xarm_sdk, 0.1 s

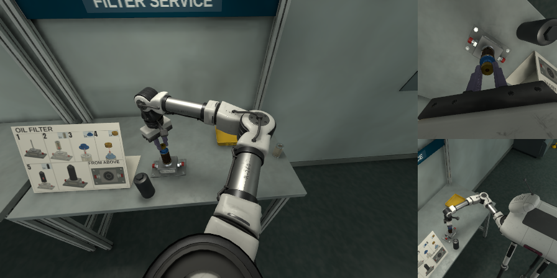R 732 153 170, -1 -1 -100, -70 72 -1, 24. Base. Head -5 44. Camera 251 -7 664, 71 -6 -70, -9 -100 0
arm.set_servo_cartesian([731.7, 152.5, 169.9, -179.6, -0.8, -135.7])
arm.set_gripper_position(186)
base.move(0.0, 0.0, 0.0)
head.move(-5.1, 44.4)

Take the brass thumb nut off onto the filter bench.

arm.set_servo_cartesian([731.7, 152.5, 177.9, -179.6, -0.8, -136.7])
arm.set_gripper_position(1)
head.move(-4.9, 44.4)
